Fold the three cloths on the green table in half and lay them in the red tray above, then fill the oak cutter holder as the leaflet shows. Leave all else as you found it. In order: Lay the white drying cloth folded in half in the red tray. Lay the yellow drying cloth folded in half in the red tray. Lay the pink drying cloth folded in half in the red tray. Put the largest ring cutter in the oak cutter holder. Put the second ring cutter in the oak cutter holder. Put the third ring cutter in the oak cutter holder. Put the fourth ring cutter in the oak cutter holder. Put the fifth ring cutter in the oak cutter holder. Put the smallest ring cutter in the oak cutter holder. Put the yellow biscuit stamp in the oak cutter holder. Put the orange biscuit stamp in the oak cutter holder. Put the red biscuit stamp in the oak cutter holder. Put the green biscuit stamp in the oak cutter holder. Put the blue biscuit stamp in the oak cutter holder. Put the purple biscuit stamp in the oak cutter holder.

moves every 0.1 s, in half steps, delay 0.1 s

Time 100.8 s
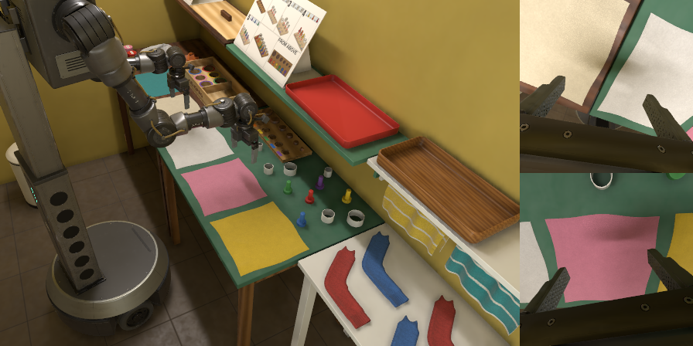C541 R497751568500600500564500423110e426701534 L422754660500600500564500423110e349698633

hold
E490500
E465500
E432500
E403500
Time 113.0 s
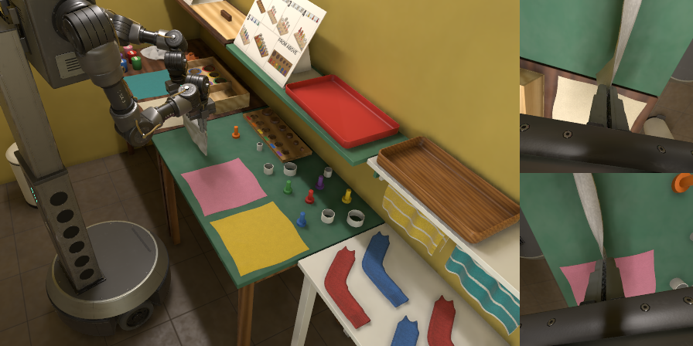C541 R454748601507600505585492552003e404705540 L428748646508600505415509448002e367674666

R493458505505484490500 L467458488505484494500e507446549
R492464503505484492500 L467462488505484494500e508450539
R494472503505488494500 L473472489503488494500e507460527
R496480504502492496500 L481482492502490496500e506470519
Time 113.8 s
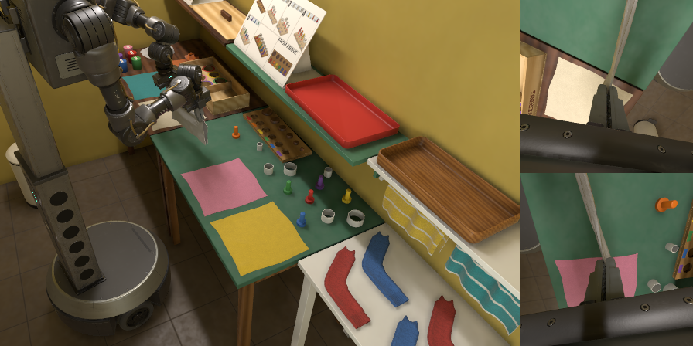C541 R452738603514598511576482563003e400705540 L419738643513598511424517437002e369659678

hold
hold
hold
hold
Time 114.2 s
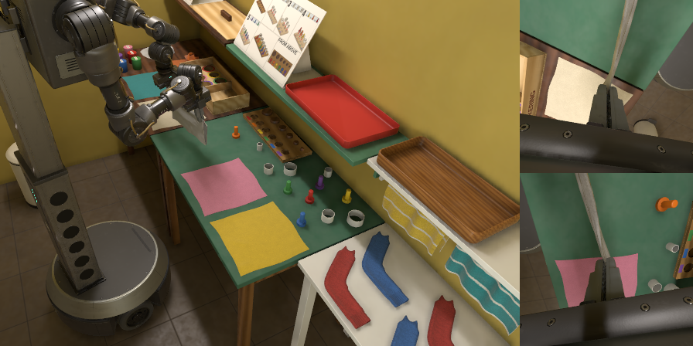C541 R452738603513599511576483563003e400705541 L419738643513599511424517437002e369659678

hold
hold
hold
hold
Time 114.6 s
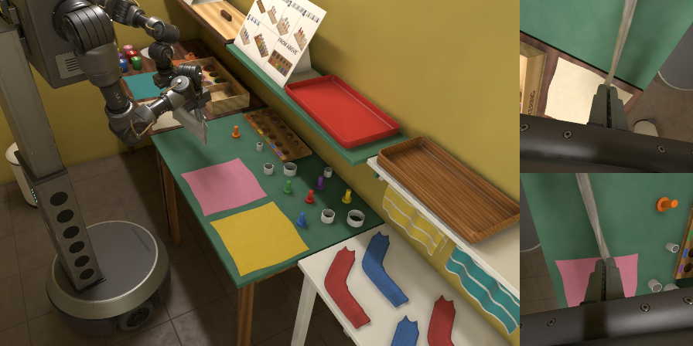C541 R452738603513599511576483563003e400705541 L419738643513599511424517437002e369659678

hold
hold
hold
hold
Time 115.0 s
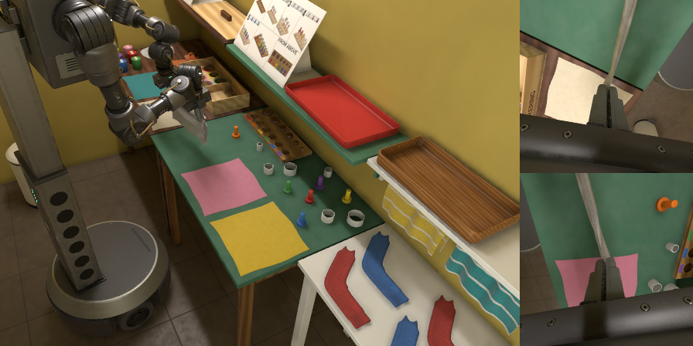C541 R452738603513599511576483563003e400705541 L419738643513599511424517437002e369659678

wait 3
B500500496
B500500490
B500500482
B500500476
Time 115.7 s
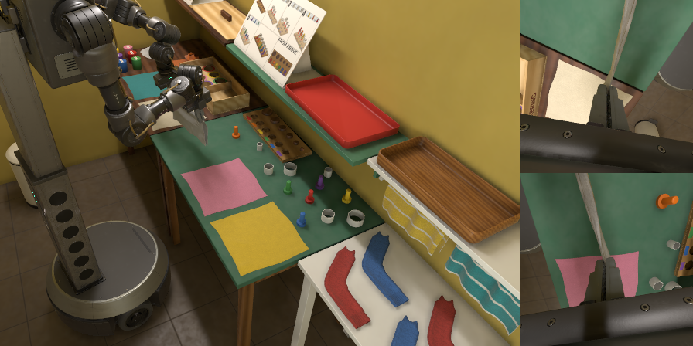C541 R453738601514599511577483561003e400705540 L421738642514599511423517439002e370659677

R502500498 L502498496 B500500469
B500500463
B500500457
R500498498 B500500452
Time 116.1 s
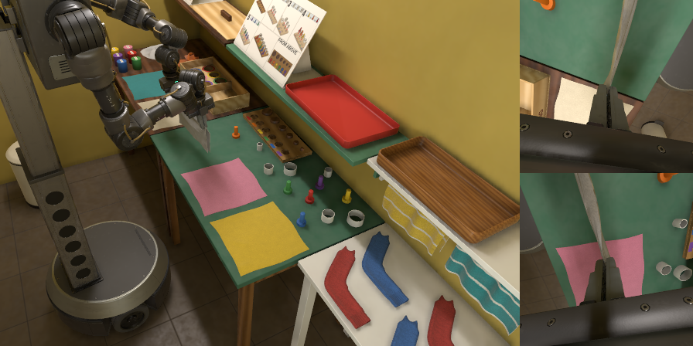C541 R457738589515599509583483553003e398705534 L429738633514599509417517447002e381659674

B500500446
R500500498 B500500441
B500500437
B500500432
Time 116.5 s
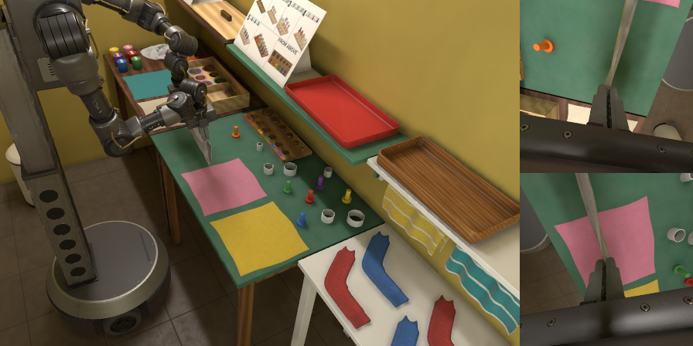C541 R461738569516599507591483539003e393705525 L440738617516599507409517461002e399659665

R500500498 L500500498 B500500428
B500500425
B500500422
B500500419
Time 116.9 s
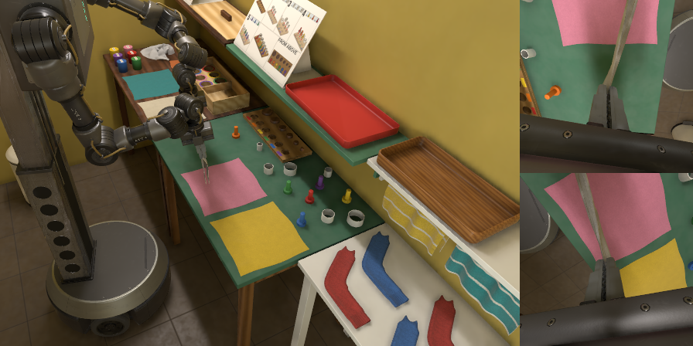C541 R459738538517599503597483515003e382705512 L452738589517599503403517485002e427659644

B500500418
L500500500 B500500417
B500500416
B500500415
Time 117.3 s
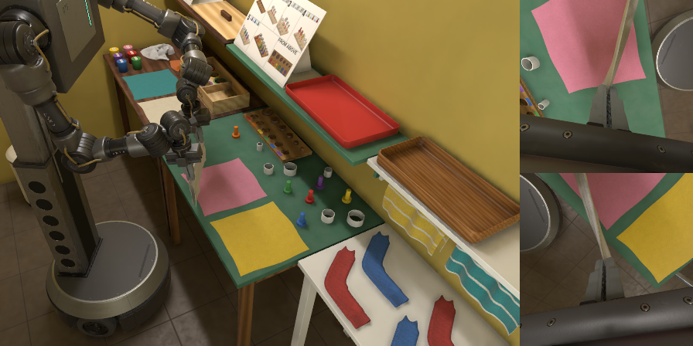C541 R452738512517599499598483493003e372705504 L456738564517599499402517507002e441659627

B500500416
B500500417
B500500420
B500500420
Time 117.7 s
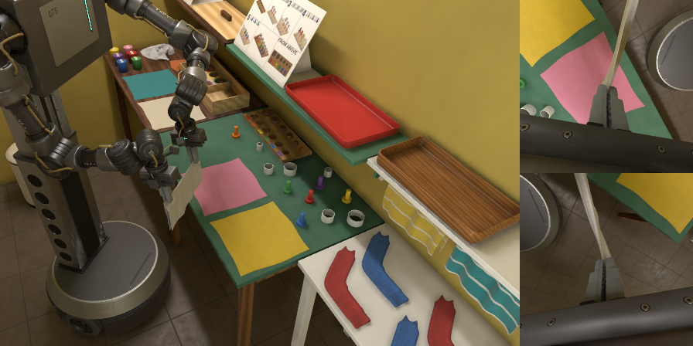C541 R437738484516599495593483468003e358705497 L453738534516599495407517532002e455659598

B500500423
B500500427
B500500429
B500500434
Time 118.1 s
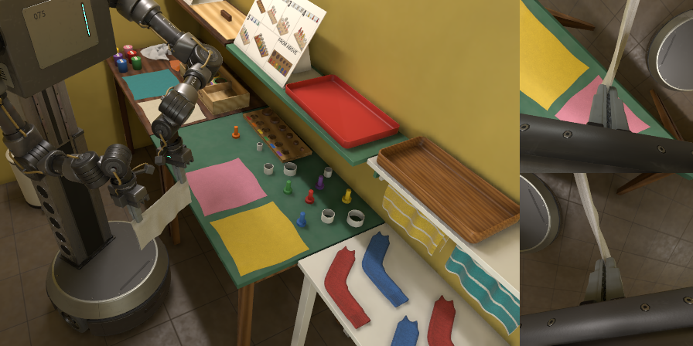C541 R417738464515599491584483448003e343705495 L445738508515599491417517552002e461659570

B500500439
B500500444
B500500449
L501500502 B500500454
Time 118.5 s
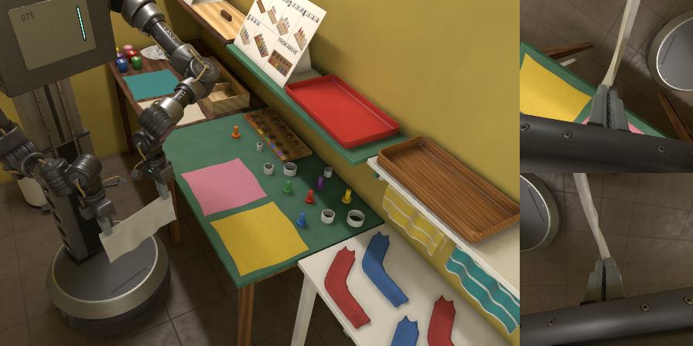C541 R398738451513598488573483433003e331705495 L434738489513598488428517567002e461659546

B500500460
B500500467
R502498502 B500500473
B500500479
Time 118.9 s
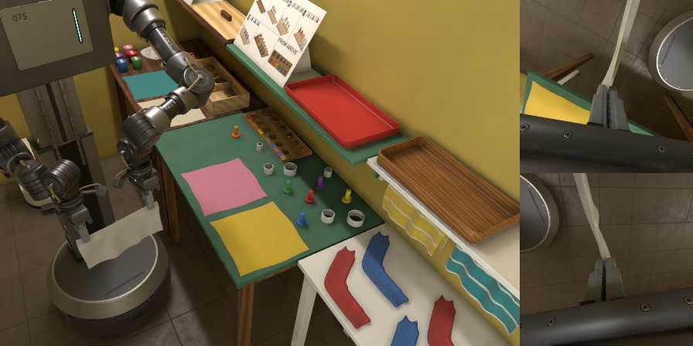C541 R386738445511598487564483425003e323705497 L425738479511598487436517575002e459659531

L502498502 B500500485
R502500500 L502498502 B500500492
B502500498
B509500501
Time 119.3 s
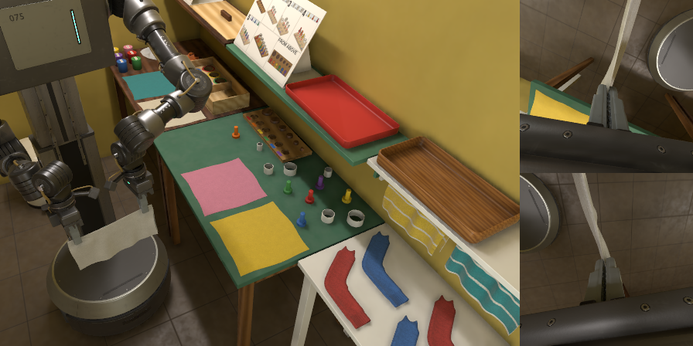C541 R382738443511598487561483423003e320705497 L422737476511598487439517577002e458659525

B518500501
B528500501
B537500500
B545500500
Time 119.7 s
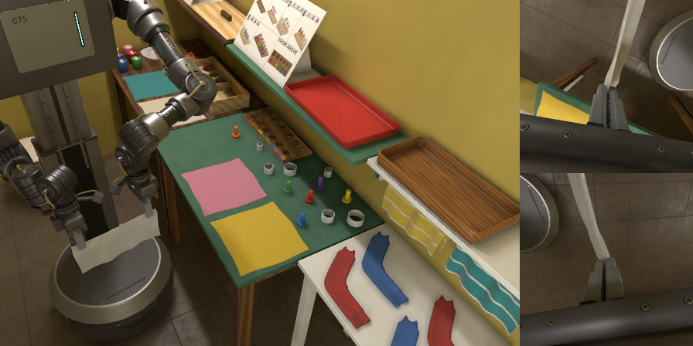C541 R387737437511598486562482423003e325705492 L428737469511598486439518577002e462659520

B552500500
B558500500
B562500500
B566500500
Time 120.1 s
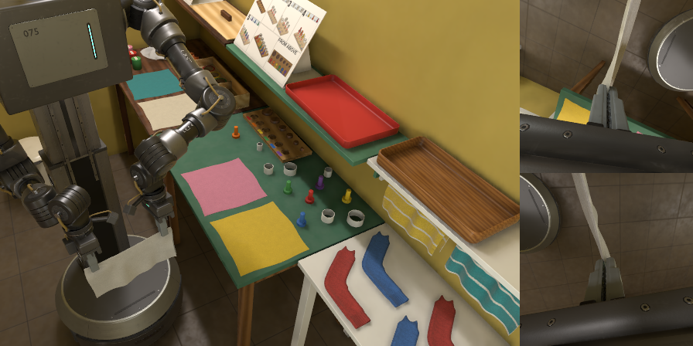C541 R402737418511598486562483423003e339705474 L443737451511598486439517577002e476659503

B568500500
B568500500
B568500500
B567500501
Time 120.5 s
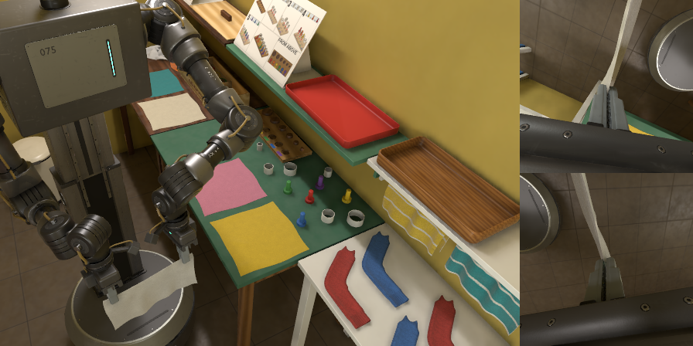C541 R423738392511599487562483423003e362705446 L464738424511599487438517577002e499659474

L500500502 B562500501
B556500500
B551500500
B545500500
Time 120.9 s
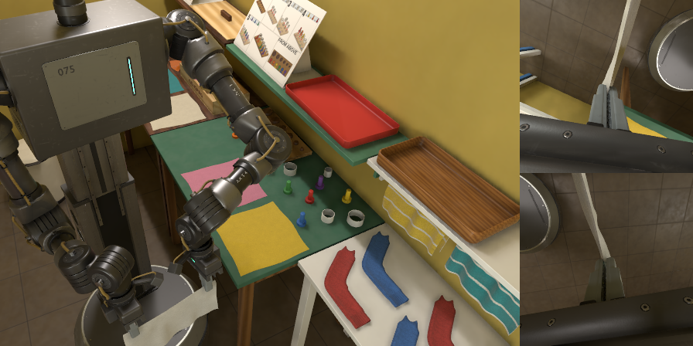C541 R440738372511599487562483423003e378705426 L480738405511599487438517577002e515659454

B537500500
B527500500
B519500500
B509500500
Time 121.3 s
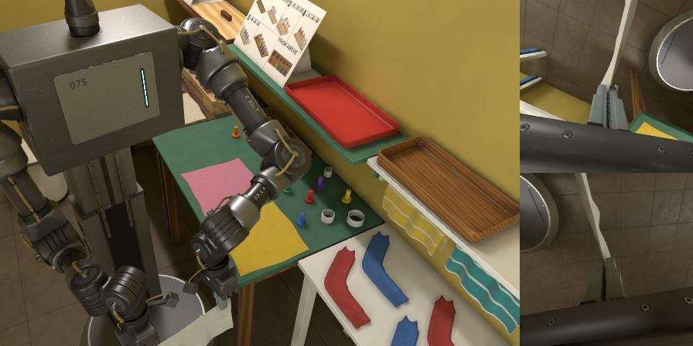C541 R448738362511599487562483423003e385705417 L488738395511599487438517577002e522659446

B502500502
B499500508
B500500516
B500500524
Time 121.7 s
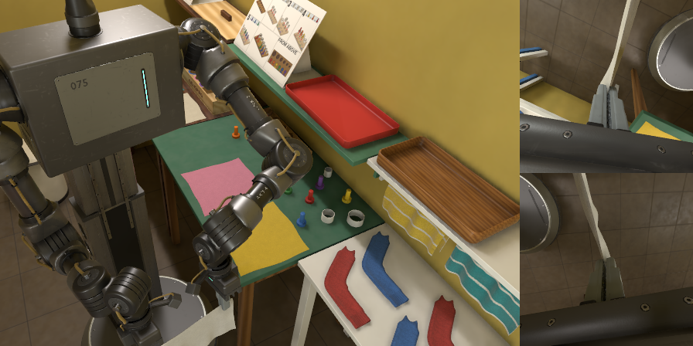C541 R450737363511598487563482425003e388705415 L490737397511598487437518575002e525659447

B500500531
L504502501 B500500538
B500500544
R500498502 L499498504 B500500551
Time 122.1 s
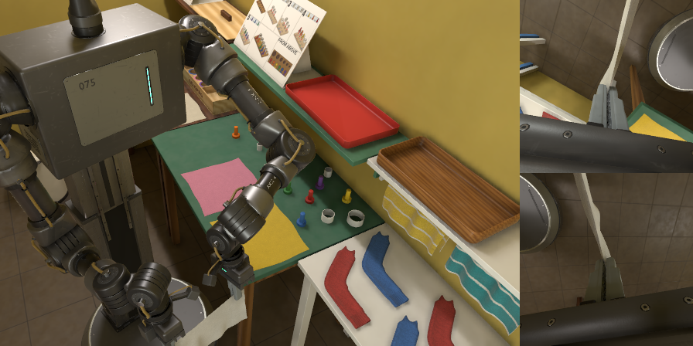C541 R463738368512599488571483432003e395705413 L499738406512599488429517568002e527659460

B500500557
R502500501 B500500562
L502500501500498500500 B500500567
B500500571
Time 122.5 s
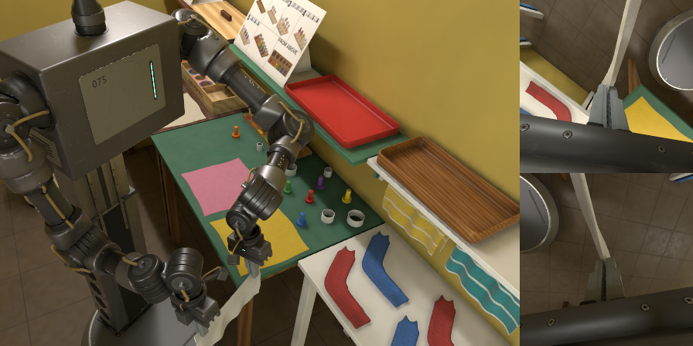C541 R480738379514599490581483444003e403705413 L509738423514598490419517556002e528659477

B500500575
L499500502 B500500578
R499498502500498500500 B500500580
B500500582
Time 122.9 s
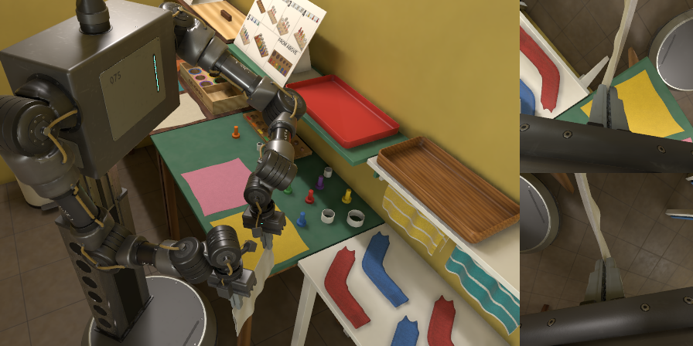C541 R502738402516599494593483467003e421705415 L519738451516598494407517532002e523659512

B500500584
B500500583
L499498501 B500500583
B500500582
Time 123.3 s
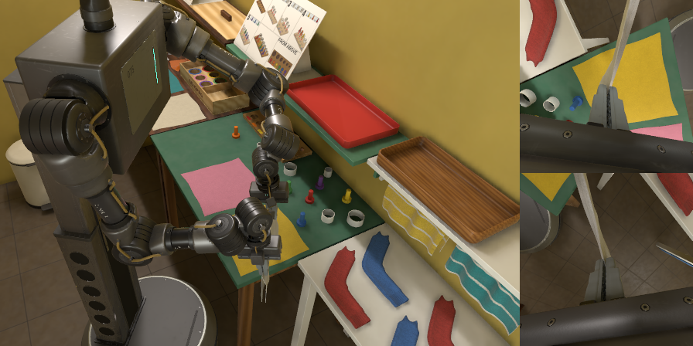C541 R516738426517599498598483489003e433705419 L522738477517598498402517511002e514659534

R500500500 B500500580
L500500500 B500500578
B500500574
B500500570
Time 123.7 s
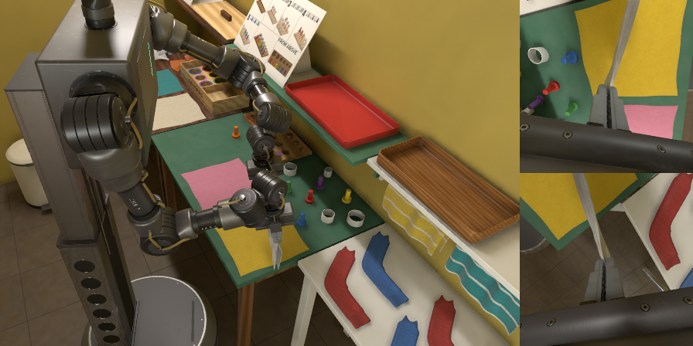C541 R526738457517599503597483516003e449705430 L517738509517598503403517484002e492659564

B500500567
B500500562
R499500498 B500500556
B500500550
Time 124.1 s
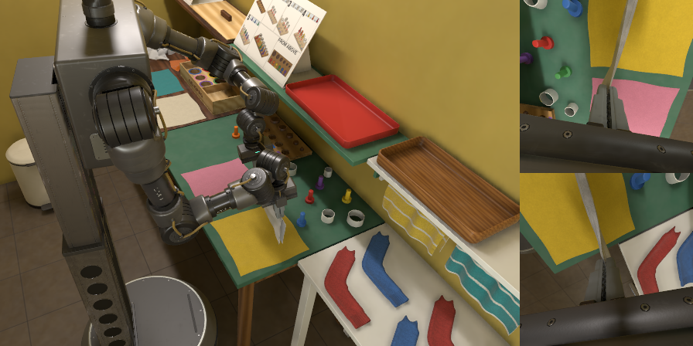C541 R527738478516599506593483532003e455705437 L510738528516598506407517468002e478659576

B500500544
L502500498 B500500537
R500500498 B500500530
B500500524
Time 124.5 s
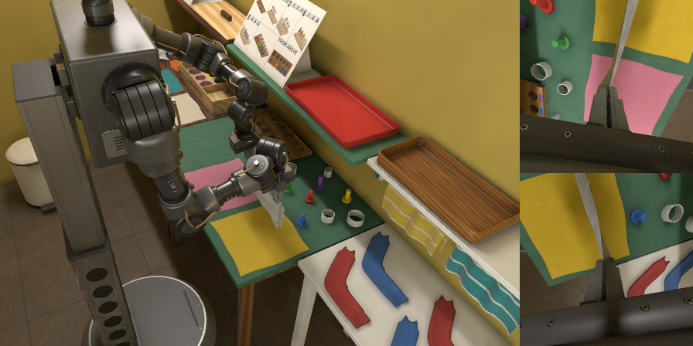C541 R526738494515599508588483544003e460705445 L503738540516598508412517456002e463659585

B500500516
R500498496 L500498498 B500500508
hold
R500500498
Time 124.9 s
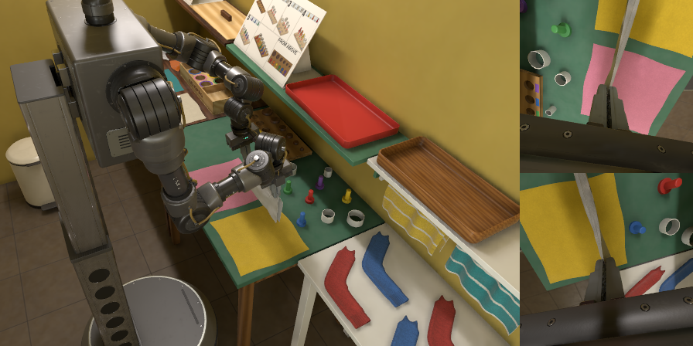C541 R525737498515599508586483548003e461705447 L500738544515598508414517453002e457659588

hold
hold
hold
E502500
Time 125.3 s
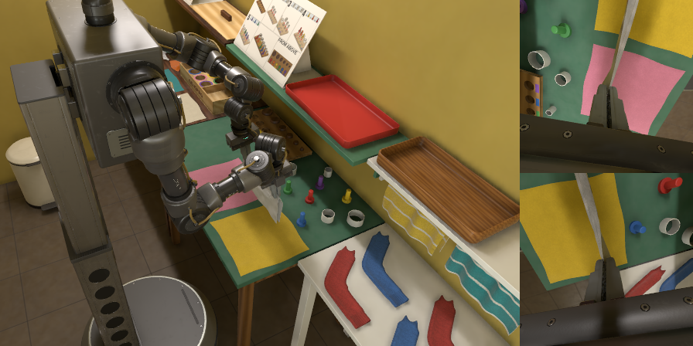C541 R525738498515599508586483547003e461705447 L500738544515598508414517453002e458659588

E518498
E548496
E580493
E603491
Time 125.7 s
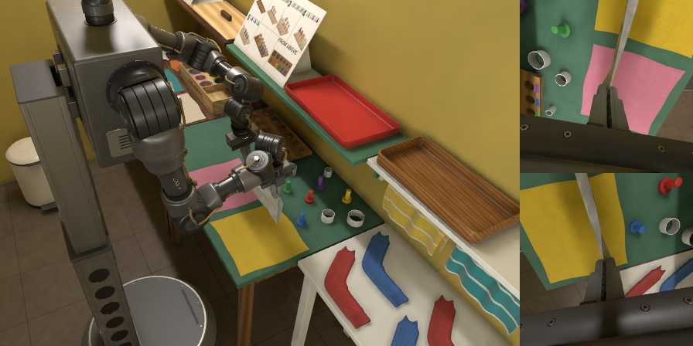C541 R525738498515599508586483547003e461705447 L500737544515598508414517453002e458659588

E606491
E589492
E557495
hold
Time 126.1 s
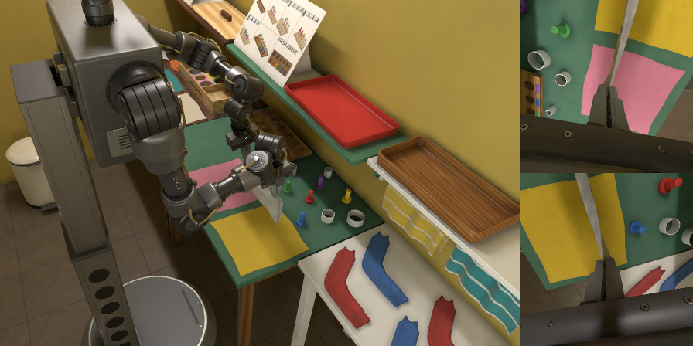C541 R525738498515599508586483547003e461705447 L500738544515598508414517453002e458659588

hold
hold
hold
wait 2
R502480501503500495500 L502480501503500495500e510478506
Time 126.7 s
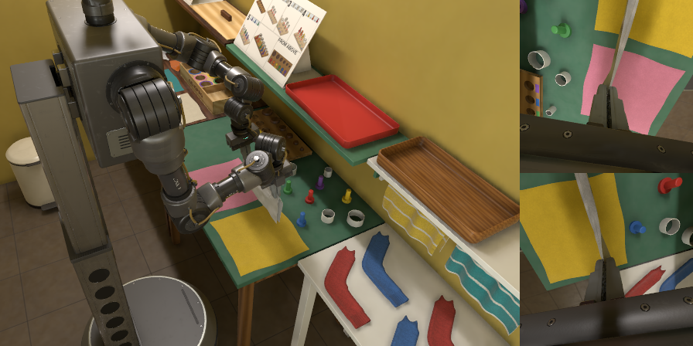C541 R525738498515599508586483547003e461705447 L500738544515598508414517453002e458659588

R505458503506500490500 L505458503506500490500e522452510
R508434507509500484500 L510434506509500484500e534424512
R511420509511500481500 L512420507511500481500e542406507
R517412510512500479500 L516412509512500479500e545394502
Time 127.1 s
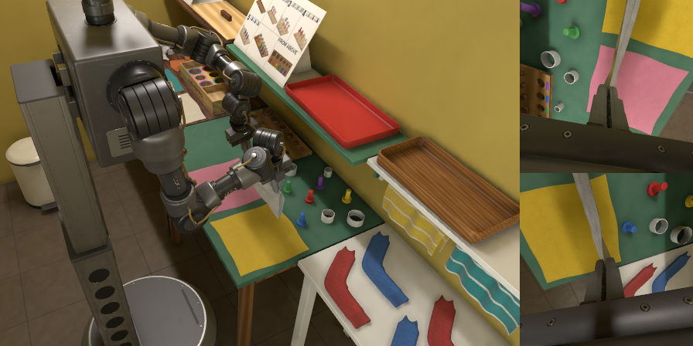C541 R526728499523597513585474546002e460705448 L501728545524596513415527454002e464646590

R521412512513500477500 L518412512512500479500e541392493
R522412514512500479500 L521412516513500480500e537392487
R522414514510500478500 L523412515512500482500e533388482
R523414515509500480500 L523412515511500481500e525384475
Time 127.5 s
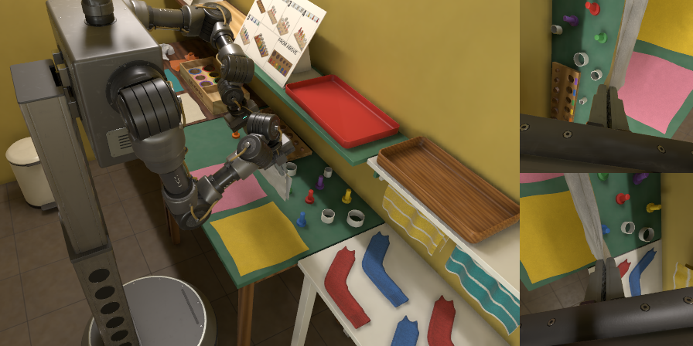C541 R530712501535591520580459544002e462704451 L505713547536591519420541457002e469630589

R525414516511500481500e545490505 L526414515511500481500e521382471
R527412517512500482500e551488508 L526414515511500481500e514382467
R530414517511500481500e549486516 L528414516512500484500e507382463
R530416517510500483500 L530414517510500483500e499386461
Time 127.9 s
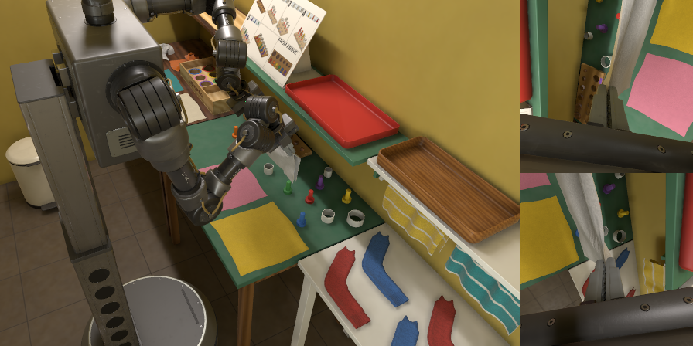C541 R535695505548584526574446540002e470702453 L510695550548584526426555460002e474606583

R530416519510500483500 L530414519510498483500e493388459
R532416520510500483500 L534416521510500483500e486394460
R537416521510500483500 L536418522509500484500e480410470
R540418522509500484500 L538418522509500484500e477432487
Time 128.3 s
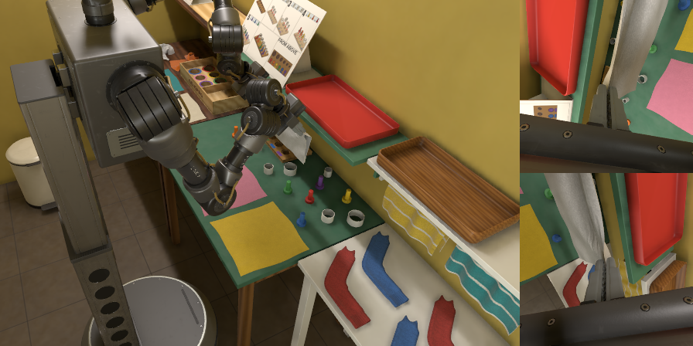C541 R541678508557576531566435536002e479698459 L516678554558575531434566464002e472583576

R544422524508500486500 L543422522508500486500e477452501
R549428527508500486500 L549426527508500486500
R554434530507500488500 L556434531507500488500
R561448534 L563448535
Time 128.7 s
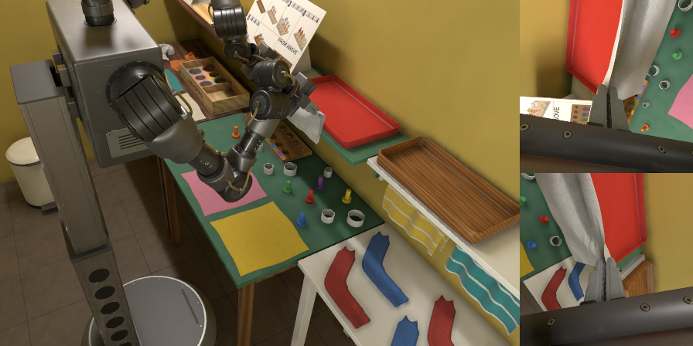C541 R550662513565568535559426532002e489691466 L525662558565567535441574468002e468572575

R567462535 L568462538
R573474538499500502500 L572474540499500502500
R575482542498500503500 L573482541498500503500
R575488542497500505500 L575486542497500505500
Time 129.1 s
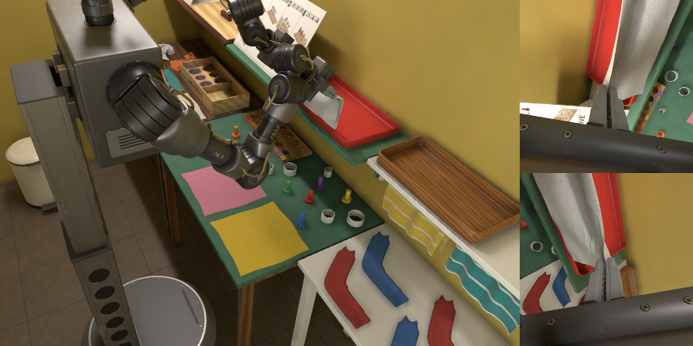C541 R563653520566566536558425532002e501682470 L538653566566566536442575469002e465571581

R573492541497500505500 L575492542497502505500
R574498539497500505500 L575498542495502504500
R576506540497500505500 L573504541495500504500
R573516541496500507500 L574514539497500505500
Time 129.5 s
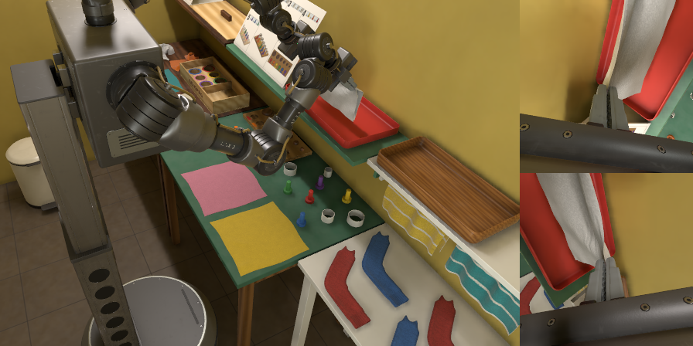C541 R580651529563570534561428534002e514668472 L555651575563570534439572467002e467578583

R572524540496500507500 L573524538497500505500
R567532535499500506500 L567532535497500505500
R559534531500500504500 L559534531497500505500e531548465
R544530524499500502500 L544530524
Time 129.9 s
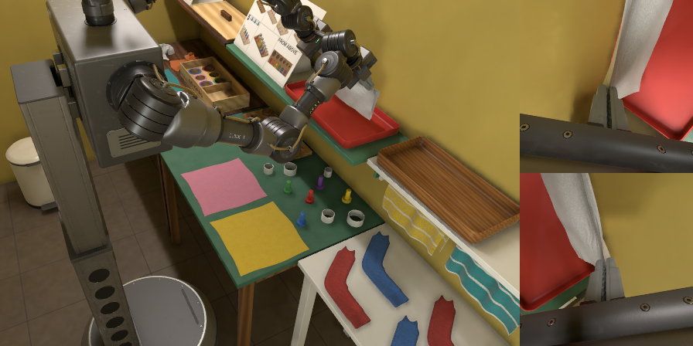C541 R595656537560573532565432535002e522658471 L570656583560573533436568465002e473588577

R530522517499500502500 L528520516499500502500
R514512508 L512512507
R503504504 L503504502
hold
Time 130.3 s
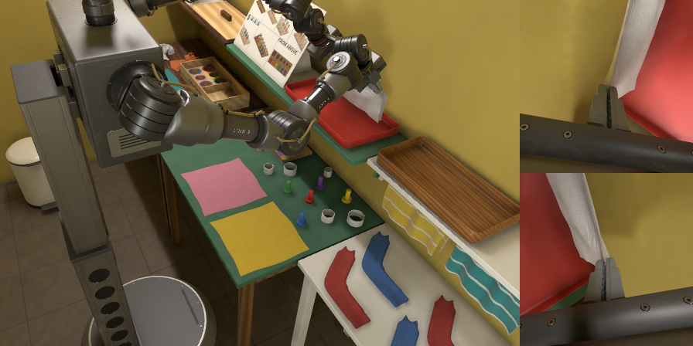C541 R600660540559574532565433535002e524655471 L575660586559574532435567465002e476592574

hold
hold
hold
hold
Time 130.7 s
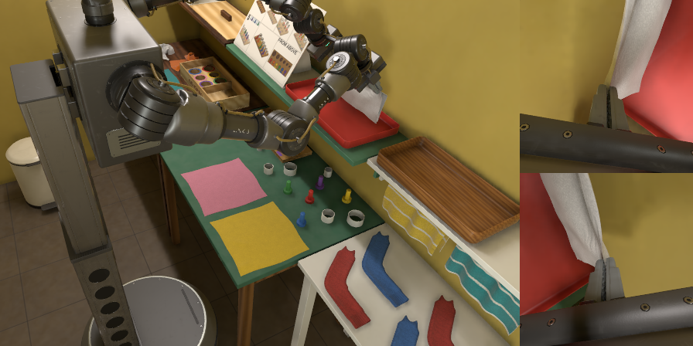C541 R600660540559574532565433535002e524655471 L575660586559574532435567465002e476592574

hold
hold
hold
hold
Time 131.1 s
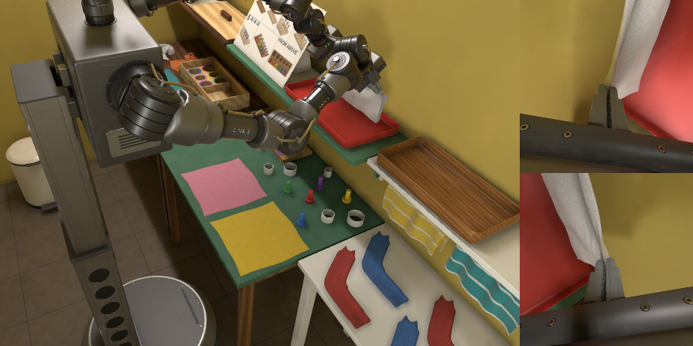C541 R600660540559574532565433536002e524655471 L575660586559574532435567465002e476592574

hold
hold
hold
R500500500 L500500500
